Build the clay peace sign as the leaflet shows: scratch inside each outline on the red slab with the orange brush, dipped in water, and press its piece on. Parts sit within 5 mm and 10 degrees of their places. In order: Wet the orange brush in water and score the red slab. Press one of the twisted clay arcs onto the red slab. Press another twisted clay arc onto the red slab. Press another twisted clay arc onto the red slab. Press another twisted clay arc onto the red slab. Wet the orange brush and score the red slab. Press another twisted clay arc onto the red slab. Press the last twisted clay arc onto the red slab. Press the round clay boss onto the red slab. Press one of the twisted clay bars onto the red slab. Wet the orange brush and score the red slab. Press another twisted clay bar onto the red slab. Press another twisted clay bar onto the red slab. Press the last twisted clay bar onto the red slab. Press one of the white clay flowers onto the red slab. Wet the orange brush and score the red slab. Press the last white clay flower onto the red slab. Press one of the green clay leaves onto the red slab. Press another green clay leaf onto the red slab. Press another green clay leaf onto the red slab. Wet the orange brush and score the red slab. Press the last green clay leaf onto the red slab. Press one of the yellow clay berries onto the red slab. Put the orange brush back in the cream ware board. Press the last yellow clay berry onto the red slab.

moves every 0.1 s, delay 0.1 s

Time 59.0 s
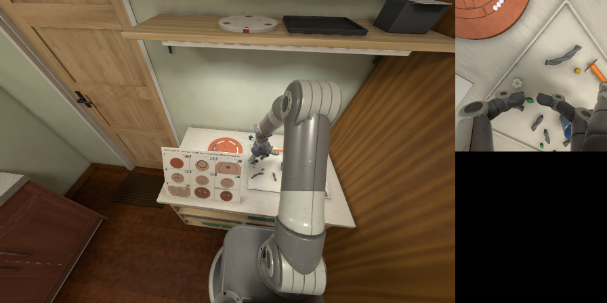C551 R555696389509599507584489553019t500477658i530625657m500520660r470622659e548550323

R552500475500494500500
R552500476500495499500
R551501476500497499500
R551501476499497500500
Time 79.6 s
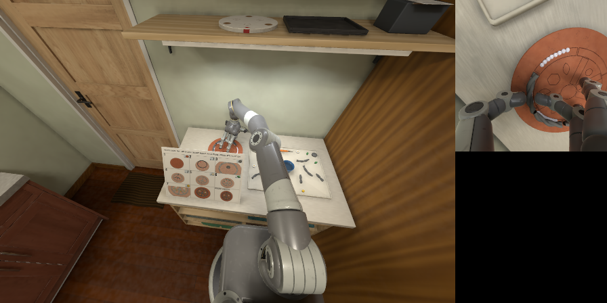C551 R508702440494599492441490420014t500479658i530601674m500516661r470601673e538611354

R511485484500515500500i500516490r500516490
R515494477499520501500i500515489r500513491e539467492
R517499472499524501500i500511492r500511492e542467488
R520499468499528501500i500508493r500508493e541464483
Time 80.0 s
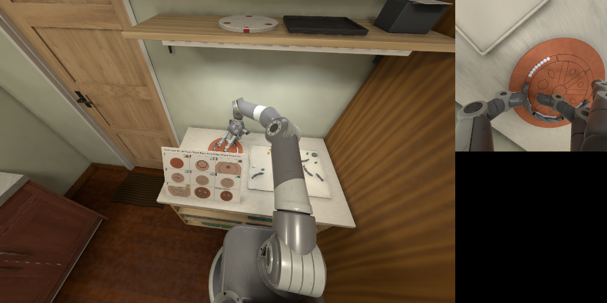C551 R514699431492599494420489441019t500478657i530620661m500520661r470619662e554595350

R521498464499532501500m500500499r500505496e539464480
R523499461499534501500i500502498r500502498e535464477
R523500461499534502500
R523500461499534502500
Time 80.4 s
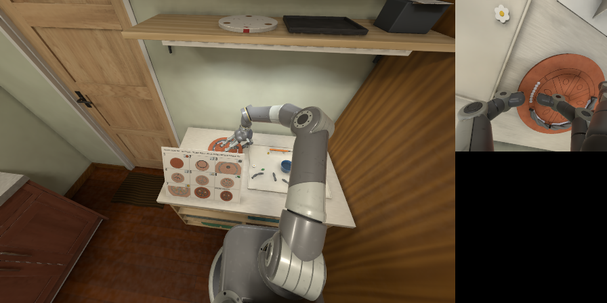C551 R523698415488599499402488487019t500477658i530624657m500520660r470624657e569579340

R523500461499534501500
R523499461499534501500
R523499461500533501500
R523499461500533501500
